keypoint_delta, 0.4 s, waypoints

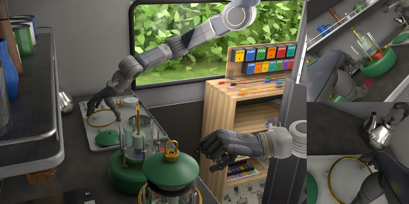R -198 471 946, -3 100 -1, -93 -2 36, 96, tips 15 -22 118, 21 112 122, 4 110 123, -12 112 119, -28 102 103. L 131 415 577, -64 77 6, 76 64 -7, 29, tips 15 -16 124, 15 -77 125, 6 -44 74, -10 -40 66, -21 -39 59. Base. Camera 503, 0 40 92, 100 0 0

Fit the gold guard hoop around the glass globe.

R516454475500500501497500493t499504502i499491504m500498501r500500500l500500500 L500500500497497500504503500t500500500i500500500m500500500r500500500l500500500 B500500500
